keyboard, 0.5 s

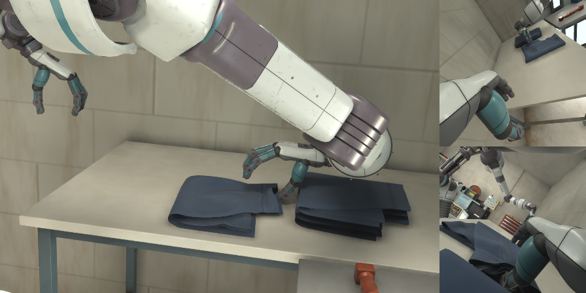R 140 448 1267, -60 80 4, -80 -60 6, 83, tips 21 5 153, 30 109 154, 6 109 154. L -444 324 1466, -1 100 0, -99 -1 -16, 75, tips 21 -10 153, 30 -105 155, 6 -105 154. Base. Camera 500, 2 27 96, 100 -6 0

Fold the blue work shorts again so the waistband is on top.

R> d3 r2 s1 k1 l4 x1 thumb 0 3 0 L> x1
